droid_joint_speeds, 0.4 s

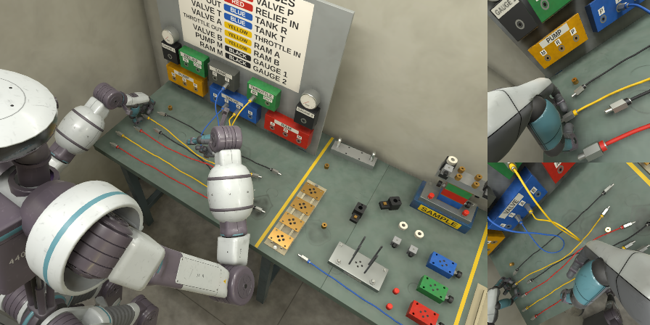R joints 42 27 -22 121 59 -98 116, 579 -24 968, -14 90 -41, 39 -33 -86, 16, tips 21 33 154, 23 83 155, 9 54 93. L joints 26 24 2 108 21 -74 6, 677 359 802, 4 0 -100, -100 -1 -4, 16, tips 24 -33 133, 26 -84 135, 9 -54 93. Torso joints 499. Base. Camera -68 -651 2067, 50 32 -80, 56 -83 2

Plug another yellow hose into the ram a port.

[0.00, 0.00, 0.00, 0.00, 0.00, 0.00, 0.00, 0.87, 0.000, 0.000, 0.000, 0.000, 0.000, 0.000, 0.000, 0.000, 0.000, 0.00, 0.00, 0.00, -0.01, 0.00, 0.01, 0.00, 0.87, 0.000, 0.000, 0.000, 0.000, 0.000, 0.000, 0.000, 0.000, 0.000, 0.000, 0.000, 0.000, 0.000]
